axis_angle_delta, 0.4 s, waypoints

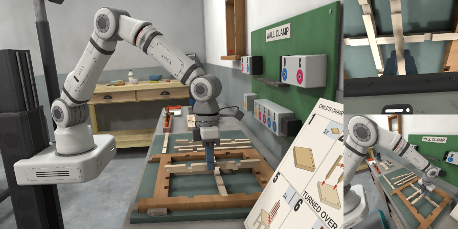R 583 -264 73, 0 0 -100, 7 -100 0, 14. Camera 548 -1002 383, -9 97 -21, 99 7 -8

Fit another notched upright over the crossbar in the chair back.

position: 0.1 0.0 -1.5; rotation: -0.01 0.00 -1.00 1.3; gripper: 0.0
